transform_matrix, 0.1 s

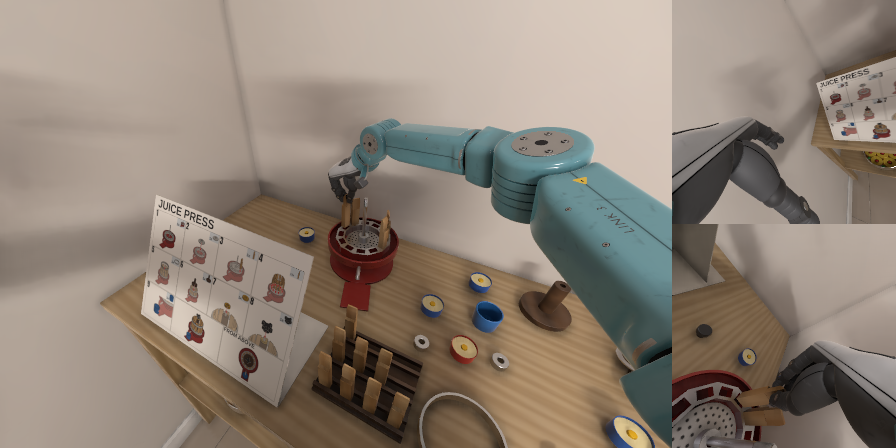R 705 -268 1048, 13 -20 -97, 85 53 1, 3, tips 15 38 125, 21 56 126, 4 55 126. L 430 387 1268, 0 0 -100, -100 0 0, 96, tips 15 12 123, 21 -106 124, 4 -106 125. Base. Head -20 37. Camera 132 -30 1430, 75 -27 -60, -34 -94 0
right matrix: -0.515 0.847 0.133 0.705 0.823 0.532 -0.198 -0.268 -0.238 0.008 -0.971 1.048; gripper: 0.003; thumb: 0.015 0.038 0.125; index: 0.021 0.056 0.126; middle: 0.004 0.055 0.126
left matrix: 0.000 -1.000 0.003 0.430 -1.000 0.000 -0.002 0.387 0.002 -0.003 -1.000 1.268; gripper: 0.096; thumb: 0.015 0.012 0.123; index: 0.021 -0.106 0.124; middle: 0.004 -0.106 0.125
base: 0.000 0.000 0.000
head: -0.350 0.649

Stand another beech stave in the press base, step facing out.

right matrix: -0.516 0.846 0.134 0.705 0.822 0.534 -0.198 -0.268 -0.239 0.008 -0.971 1.044; gripper: 0.000; thumb: 0.016 0.050 0.121; index: 0.021 0.048 0.123; middle: 0.004 0.051 0.124
head: -0.348 0.649
